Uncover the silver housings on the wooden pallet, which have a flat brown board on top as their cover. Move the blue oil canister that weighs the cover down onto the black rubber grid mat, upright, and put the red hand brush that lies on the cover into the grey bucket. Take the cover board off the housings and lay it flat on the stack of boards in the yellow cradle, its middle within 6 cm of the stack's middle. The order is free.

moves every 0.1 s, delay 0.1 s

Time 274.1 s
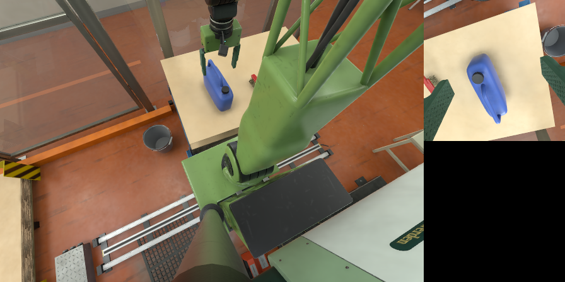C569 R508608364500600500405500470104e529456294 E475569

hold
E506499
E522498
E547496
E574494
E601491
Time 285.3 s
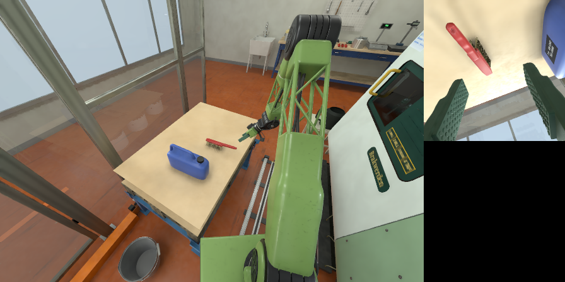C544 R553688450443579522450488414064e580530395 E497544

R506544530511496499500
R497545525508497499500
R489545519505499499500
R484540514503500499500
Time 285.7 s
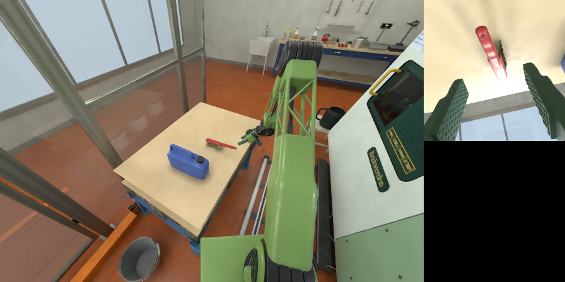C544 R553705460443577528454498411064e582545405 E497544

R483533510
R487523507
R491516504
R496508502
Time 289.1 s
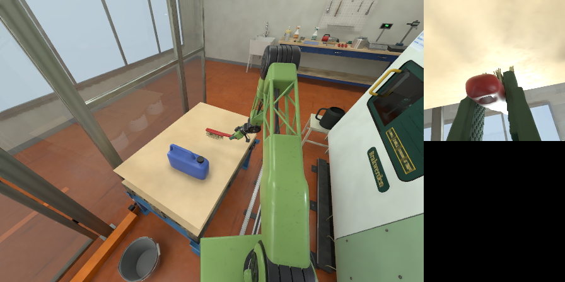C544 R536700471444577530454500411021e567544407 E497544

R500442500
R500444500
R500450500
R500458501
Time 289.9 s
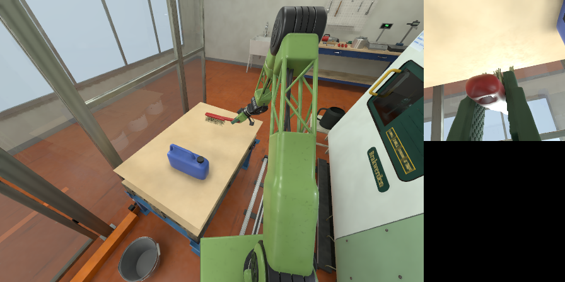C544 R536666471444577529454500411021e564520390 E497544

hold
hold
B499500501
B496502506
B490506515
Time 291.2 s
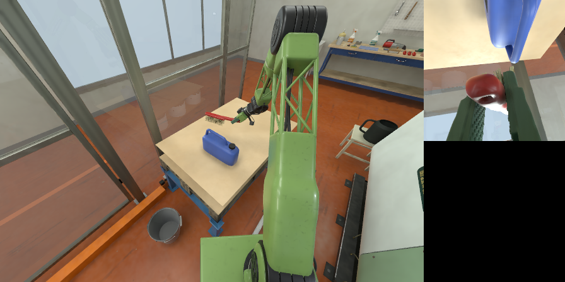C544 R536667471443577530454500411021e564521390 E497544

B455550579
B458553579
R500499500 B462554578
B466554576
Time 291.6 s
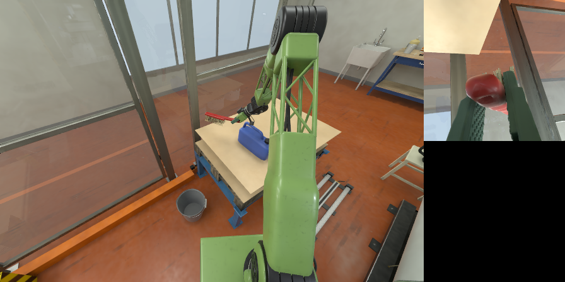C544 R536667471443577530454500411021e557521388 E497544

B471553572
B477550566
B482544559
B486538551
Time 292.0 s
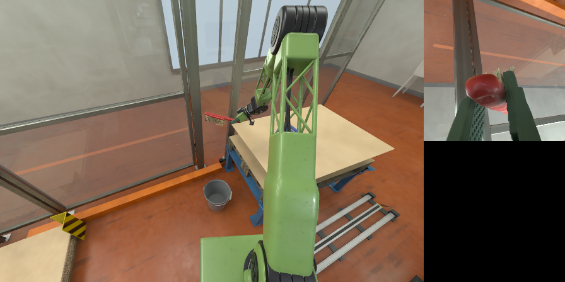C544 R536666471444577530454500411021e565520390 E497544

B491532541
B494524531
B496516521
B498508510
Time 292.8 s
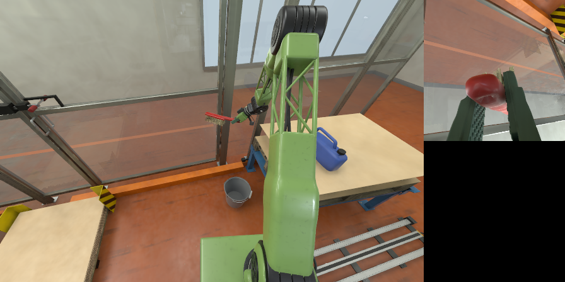C544 R536666471443577530454500411021e564521390 E497544

hold
hold
R500500500
R500502500e500503500
R500507500e500507499
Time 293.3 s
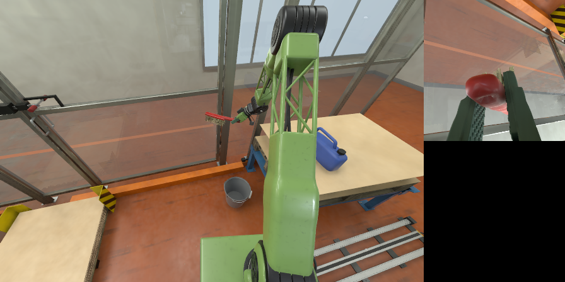C544 R536667471443577530454500411021e564521390 E497544

R500512500e500512499
R500516500e500516499
R500519500e500520500
R500523500e500523501
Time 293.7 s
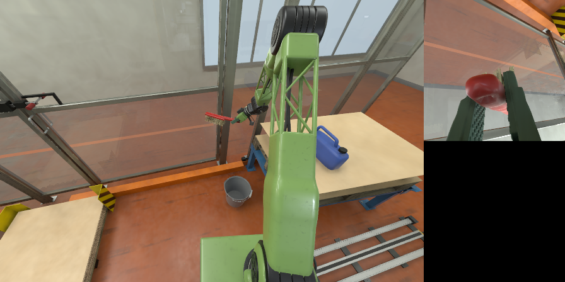C544 R536667471443577530454500411021e564521390 E497544

R500527500e501525503
R500524500e500523502
R500520500e500520500
R500518500e500520499
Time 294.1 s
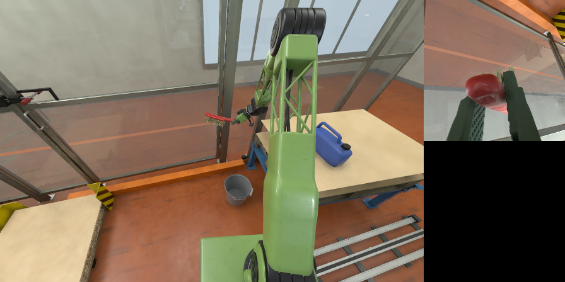C544 R536669471443577530454500411021e565522391 E497544

R500520500e500521500
R500520500e500520499
R500519500e500520499
R500521500e500521500
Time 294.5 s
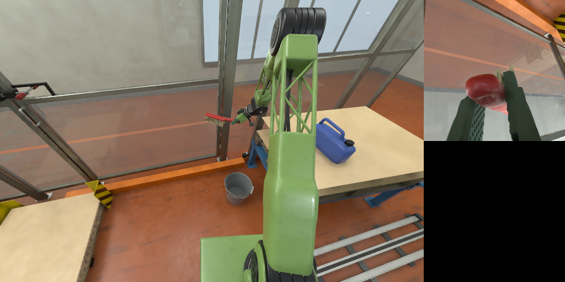C544 R536668471443577530454500411021e565523391 E497544

R500520500e500521500
R500520500e500521500
R500519500e500520499
R500520500e500521500
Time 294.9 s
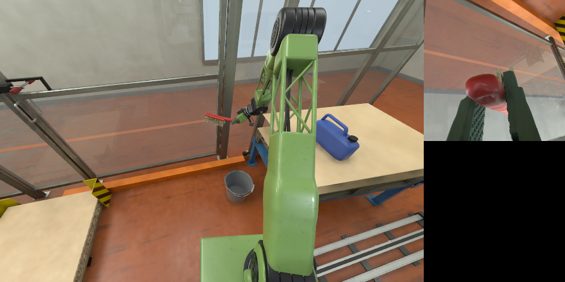C544 R536668471443577530454500411021e565523391 E497544

R500520500e500521500
R500520500e500521500
R500520501e500521500
R500519500e500520499
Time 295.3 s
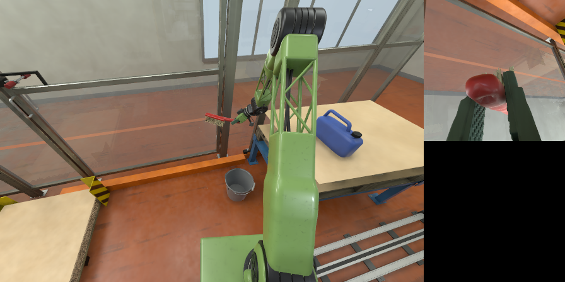C544 R536668471443577530454500411021e565522391 E497544

R500520500e500521499
R500521500e500522500
R500521500e500521500
R500520500e500520500
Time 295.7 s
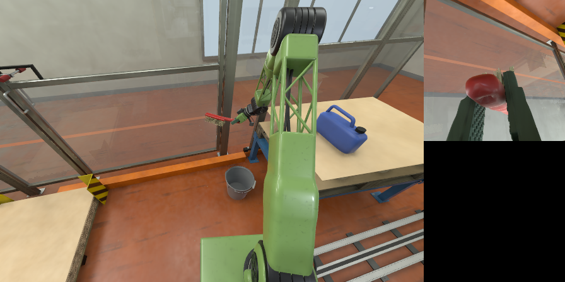C544 R536668471443577530454500411021e565521391 E497544

R500519500e500520499
R500517500e500519497
R500512500e500515496
R500506500
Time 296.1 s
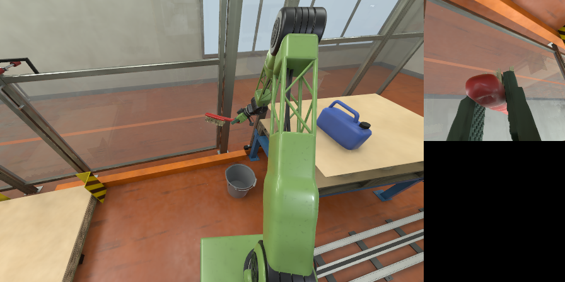C544 R536667471443577530454500411021e564521390 E497544

hold
hold
R500501500
hold
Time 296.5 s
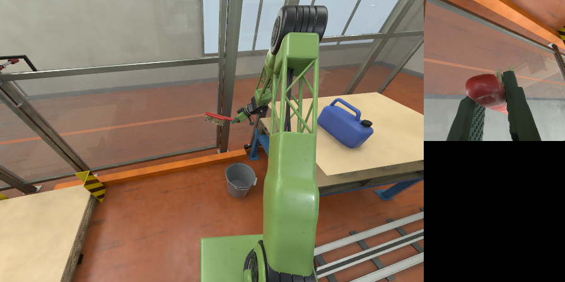C544 R536667471443577530454500411021e564521390 E497544

hold
R504507497498503499500
R508516494495506497500
R511525490492509496500
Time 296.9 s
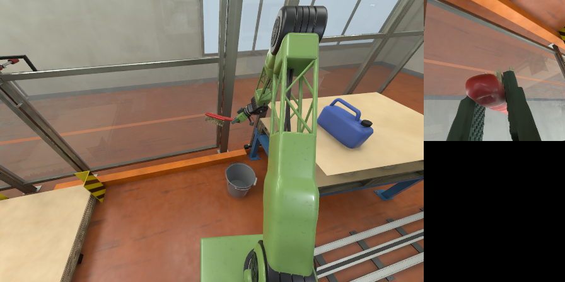C544 R537668470445578530452500412021e564521390 E497544

R514531487490511495500
R516534485489512494500
R516535485489512493500
R516534485489512493500
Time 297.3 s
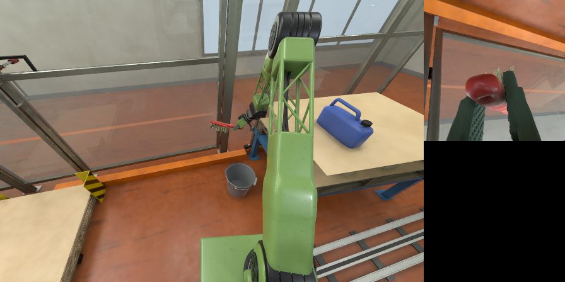C544 R543681465456586525438492422021e564525394 E497544

R516534485489513494500
R516534484489513494500
R515535484488512493500
R514532485489511493500
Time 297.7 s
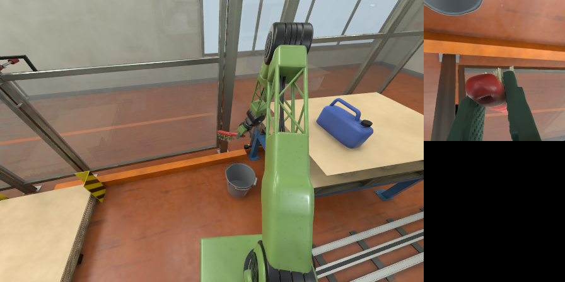C544 R550696458471594517423487437021e564532399 E497544

R514531486490511494500
R514529485490512494500
R514530486490511494500
R513530486490511494500
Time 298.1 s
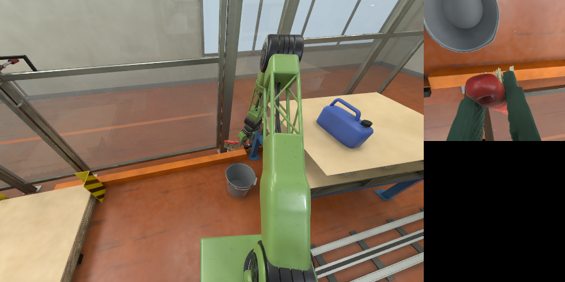C544 R557710451483598504412487454021e563541405 E497544

R514532485490511494500
R514536484489512493500
R514542484489512493500
R513548485490511493500
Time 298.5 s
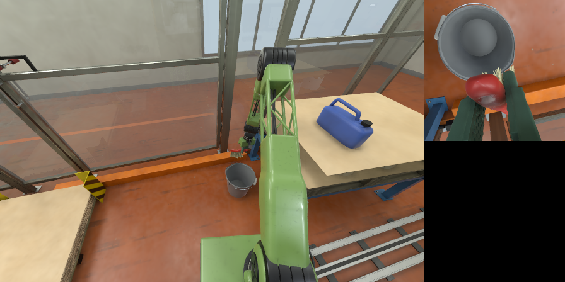C544 R563727444493599488404491475021e564557415 E497544

R512551486491510494500
R510553488493509495500
R508554490494507497500
R506554493496505498500
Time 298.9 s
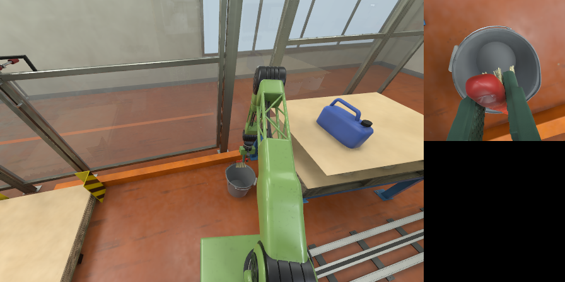C544 R568747439499597477401496489021e566574422 E497544

R504554496497503498500
R502554497499502498500
R501554499500501499500
R500554500
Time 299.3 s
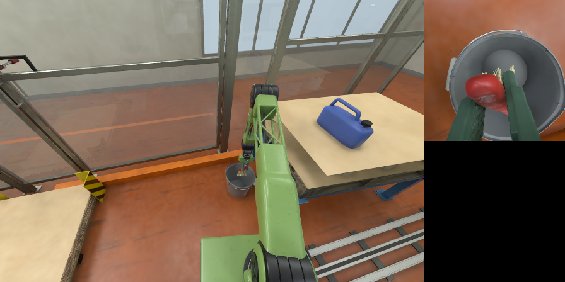C544 R570770436501596471400499495021e567597429 E497544

R500554500
R500554499
R500554500
R500550500
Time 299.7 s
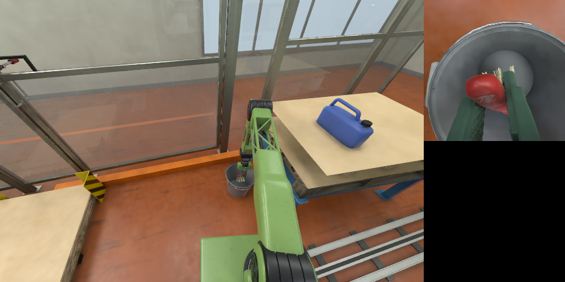C544 R570794436501596471400499496021e568620433 E497544

R500543500
R500535501
R500529501
R500523500
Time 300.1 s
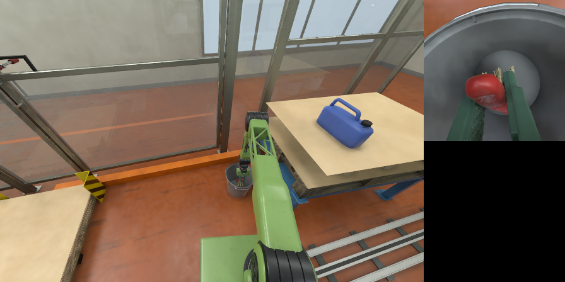C544 R570815436501596471400499495021e568642434 E497544

R500519500
R500514500
hold
hold
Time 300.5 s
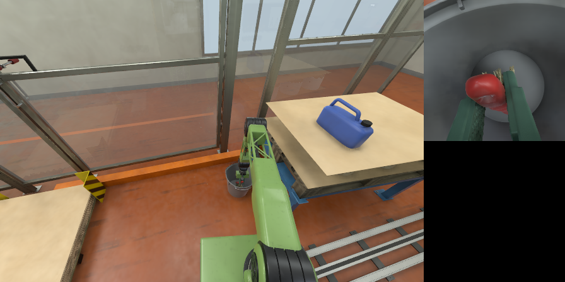C544 R570823436501596471400499495021e568648433 E497544

hold
hold
R500500500500500499531
hold
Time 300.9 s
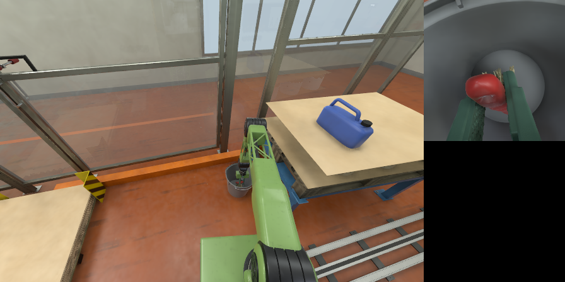C544 R570823436501596471400499495021e568648433 E497544

hold
hold
hold
hold
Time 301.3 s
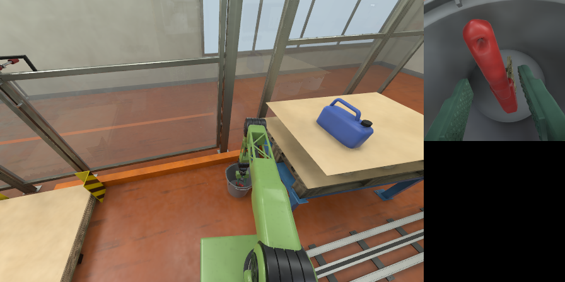C544 R570823436501596471400500495052e567649433 E497544

R500495500
R500483500
R500469501
R500457501
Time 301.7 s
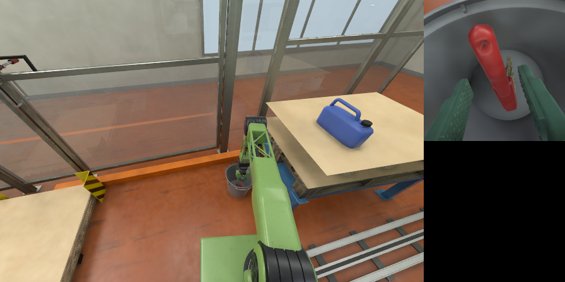C544 R570816436501596471400500495052e567641434 E497544

R500450500
R500446500
R499445501
R499445504501500501500
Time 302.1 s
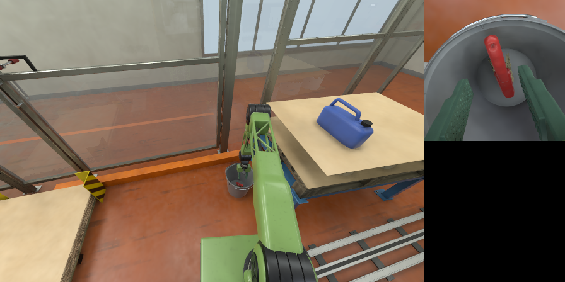C544 R570796436501596472400500495052e567625433 E497544

R499447509503499501497
R499448515506498501500
R497450521508497502500
R496451526511497502500
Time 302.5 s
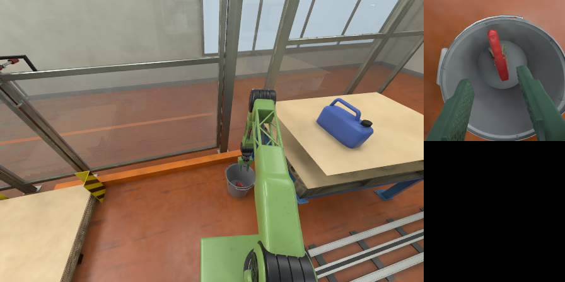C544 R569770443500598480400499493049e567596429 E497544

R497452528512497502500
R498451528512496501500
R500451528513496500500
R500450526513496499500
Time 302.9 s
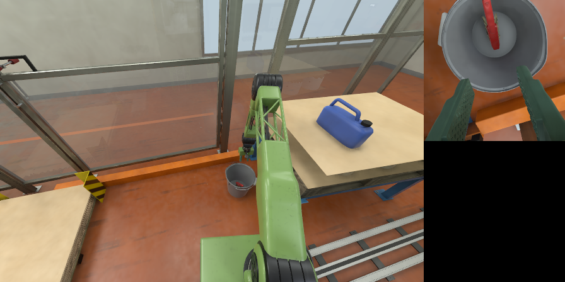C544 R568752453499600496401499488049e566580425 E497544

R502449525513496499500
R503449524513496498500
R503448523514496497500
R502447522514496497500
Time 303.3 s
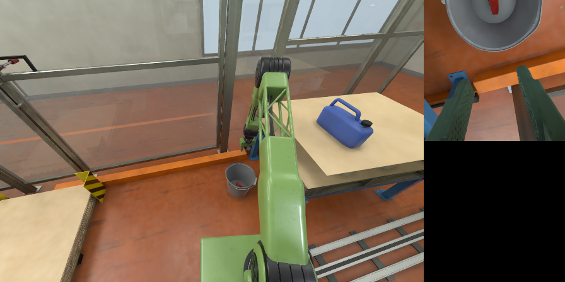C544 R569730464502599516402504482049e565561417 E497544

R503447521514496497500
R503446519514496497500
R503445519515496496500
R503445518515496495500
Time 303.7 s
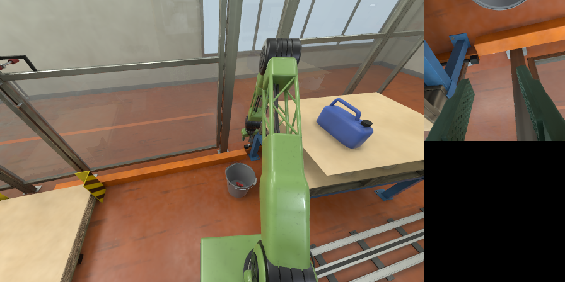C544 R570706473504593537403513478049e564543407 E497544

R504445517515496494500
R506444516515496493500
R509444514515497492500
R513445512515498490500
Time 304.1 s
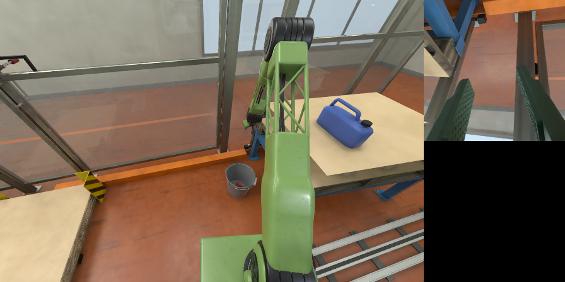C544 R573679481511580559407530477049e561524393 E497544

R517446510514499488500
R521448508513501486500
R523452504511502485500
R525456501510503484500
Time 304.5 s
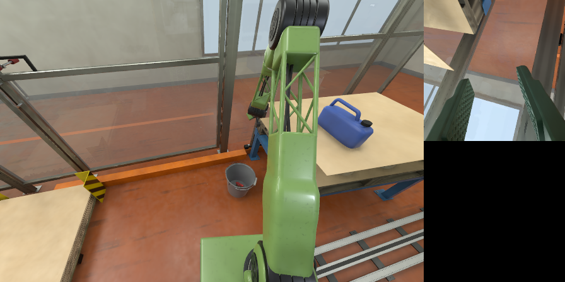C544 R580659484523566571414548483049e561516386 E497544

R527459499508504483500
R527463496506506482500
R528467493504507482500
R528471491502507482500
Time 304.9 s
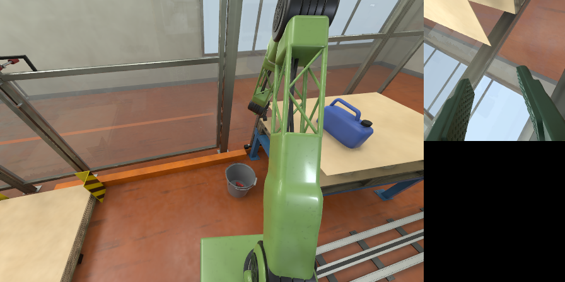C544 R592641483543550575428570494049e560509379 E497544

R528475490501508483500
R527478488499509483500
R527482486497510483500
R526485485496510484500
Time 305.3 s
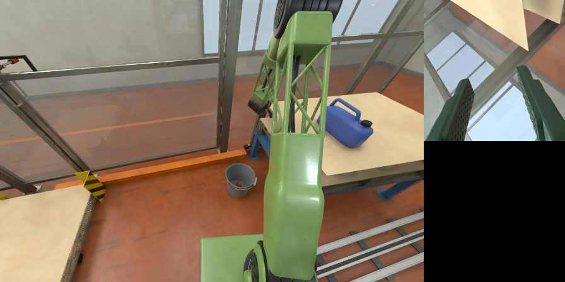C544 R604631478562537569448585501049e559507377 E497544

R524489485495510485500
R522491484494511485500
R519494484493511487500
R516497486493509489500
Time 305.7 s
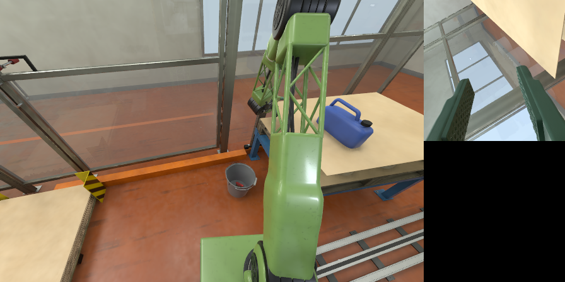C544 R615625470580526554470595499049e559508378 E497544

R513499488494508491500
R509501492495506494500
R505500495497504497500
hold
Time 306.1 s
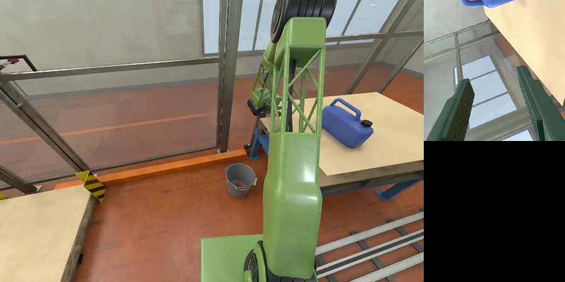C544 R619625466586522546479598494049e559510380 E497544

R500500500500500499500
hold
hold
B501497497
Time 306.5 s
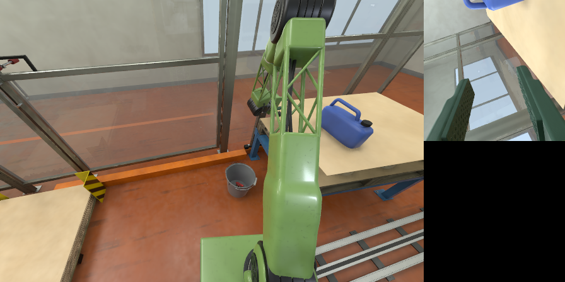C544 R619625466587521545480598494049e559511381 E497544

B503487489
B505472476
B508458464
B512449455
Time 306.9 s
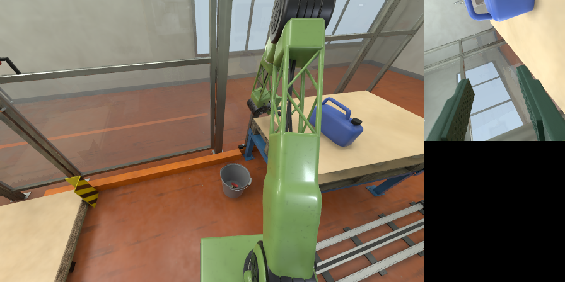C544 R619625466587521545480598494049e559511381 E497544

B515445452
B516447453
B516453458
B514464466
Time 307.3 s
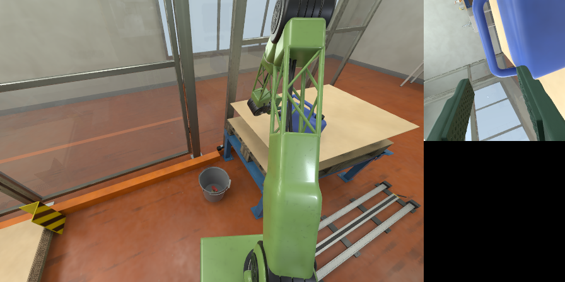C544 R619625466587521545480598494049e559511381 E497544

B509478478
B503492491
hold
hold
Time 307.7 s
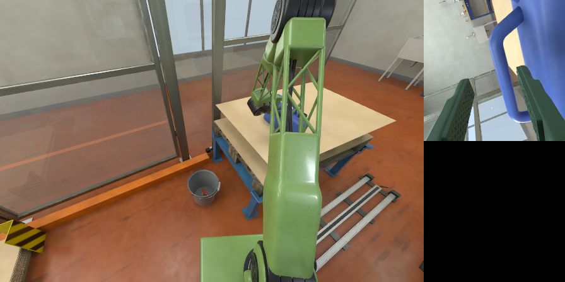C544 R619625466587521546480598494049e559511381 E497544

hold
hold
R502500501
R511503505
R521506510
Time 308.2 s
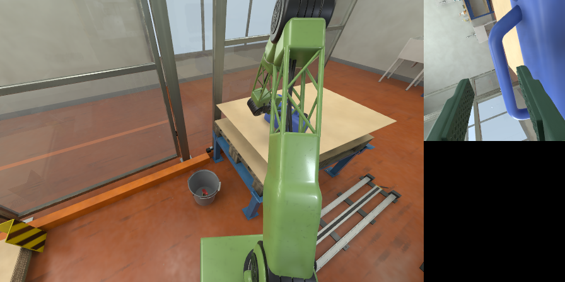C544 R619625466587521545480598494049e559511381 E497544

R529508515
R531508516
R533508517
R531507516
